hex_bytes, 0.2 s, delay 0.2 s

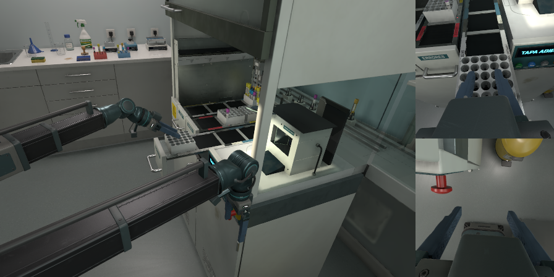R 106 645 536, 0 100 0, 38 0 -93, 80. L -115 548 931, 75 59 31, 38 0 -92, 34. Camera 1525, 2 52 85, 100 -4 0

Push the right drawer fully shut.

80080180080080080000067E7FC68D7FE7887FB93D
